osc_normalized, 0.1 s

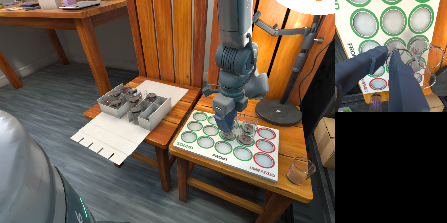R 592 170 486, 10 3 -99, 95 28 10, 9. Base. Camera 249 -139 901, 31 72 -62, 90 -44 -7

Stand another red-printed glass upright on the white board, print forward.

[0.002, -0.002, -0.005, 0.000, 0.000, 0.000, 0.48, 0.000, 0.000, 0.000]
